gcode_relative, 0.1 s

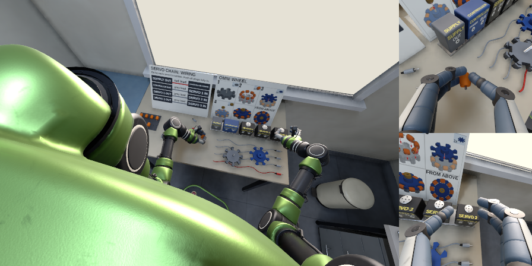R 657 -177 197, 82 21 -53, 41 -87 28, 43, tips 0 -30 145, 12 29 147, -12 29 147. L 439 220 85, 61 -31 -73, -50 -86 -5, 8, tips 0 14 145, 12 -6 144, -12 -16 147. Base. Camera 86 32 939, 38 23 -90, 52 -85 0

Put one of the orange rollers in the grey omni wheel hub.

T2 G91 G1 X6.3 Y-27.0 Z-0.4 A-1.7 B0.7 C-2.8 S0.0
